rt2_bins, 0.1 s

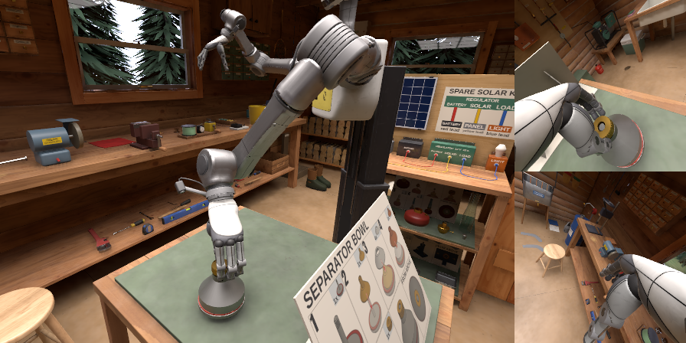R 565 -300 569, 1 0 -100, 100 0 1, 104, tips 9 -10 133, 25 112 135, 7 113 135, -11 113 131. L 534 580 123, 1 0 -100, 26 -97 1, 43, tips 14 -20 134, 25 -79 135, 7 -79 135, -12 -80 131. Base. Camera 522 1078 525, -12 -94 -33, -99 12 2

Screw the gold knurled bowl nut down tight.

0 128 128 128 128 128 128 0 128 128 128 128 128 128 128 128 128 128 128 128 128 127 128 127 128 152 160 127 131 128 128 130 128 128 130 128 128 130 128 128 128 128
